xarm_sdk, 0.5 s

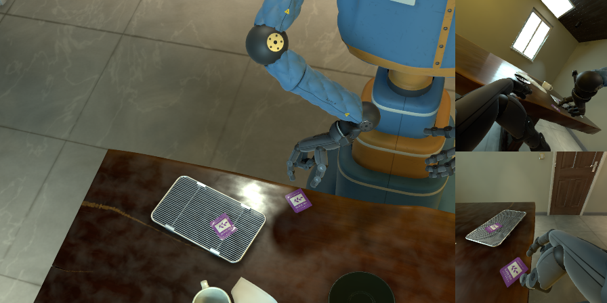R 427 -198 821, 59 -7 -80, -22 -97 -8, 23, tips 17 19 123, 26 73 125, 6 44 75, -13 40 66. L 272 83 833, 21 -94 -27, -97 -16 -19, 96, tips 17 13 122, 29 -106 123, 6 -107 125, -18 -107 121. Camera 1322 15 2271, -52 -24 -82, -30 95 -9
right.set_servo_cartesian([427.1, -198.1, 821.2, -174.2, -36.2, -16.3])
right.set_gripper_position(199)
right.move_thumb(16.6, 19.4, 123.5)
right.move_index(25.9, 73.0, 124.7)
right.move_middle(5.6, 43.9, 74.9)
right.move_ring(-13.1, 40.4, 66.4)
left.set_servo_cartesian([271.5, 83.1, 832.9, -144.9, -70.8, -114.0])
left.set_gripper_position(850)
left.move_thumb(16.8, 12.6, 122.0)
left.move_index(29.1, -106.0, 123.5)
left.move_middle(5.6, -106.9, 124.6)
left.move_ring(-18.0, -107.0, 121.0)

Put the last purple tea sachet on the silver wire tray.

right.set_servo_cartesian([464.0, -202.0, 791.5, -174.6, -33.4, -17.1])
right.move_thumb(16.7, 19.3, 123.5)
right.move_index(26.0, 72.6, 124.7)
right.move_middle(5.6, 43.9, 74.1)
right.move_ring(-13.2, 40.4, 66.3)
left.set_servo_cartesian([271.4, 83.1, 833.0, -144.7, -70.8, -114.2])
